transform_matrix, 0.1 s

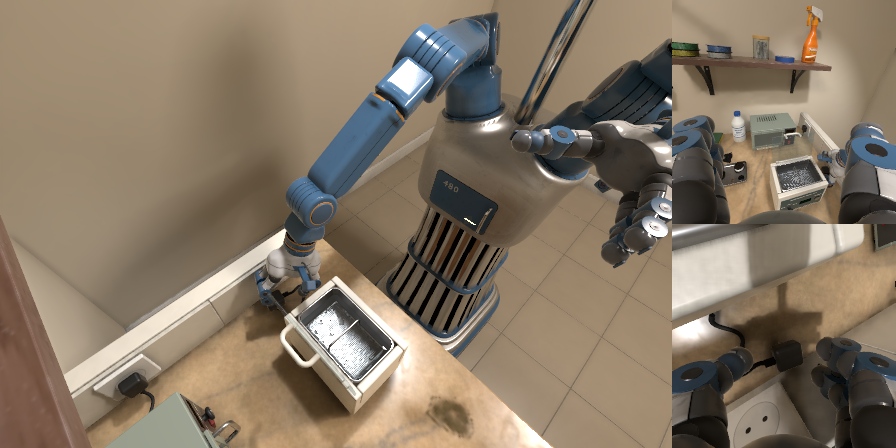R 697 -87 93, 40 3 -91, 84 -41 36, 54, tips 0 -39 116, 15 37 117, -15 37 117. L 501 215 484, 95 -30 -7, -29 -95 14, 115, tips 0 72 116, 15 -71 117, -15 -71 117. Camera 850 229 729, -43 -46 -78, -74 68 0
right matrix: 0.364 0.840 0.403 0.697 0.912 -0.410 0.031 -0.087 0.191 0.356 -0.915 0.093; gripper: 0.054; thumb: 0.000 -0.039 0.116; index: 0.015 0.037 0.117; middle: -0.015 0.037 0.117
left matrix: 0.109 -0.289 0.951 0.501 0.116 -0.947 -0.301 0.215 0.987 0.143 -0.070 0.484; gripper: 0.115; thumb: 0.000 0.072 0.116; index: 0.015 -0.071 0.117; middle: -0.015 -0.071 0.117

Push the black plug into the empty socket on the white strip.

right matrix: 0.364 0.840 0.403 0.698 0.912 -0.410 0.032 -0.088 0.192 0.356 -0.914 0.090; index: 0.015 0.037 0.118; middle: -0.015 0.037 0.118
left matrix: 0.110 -0.289 0.951 0.502 0.116 -0.947 -0.301 0.215 0.987 0.143 -0.070 0.483
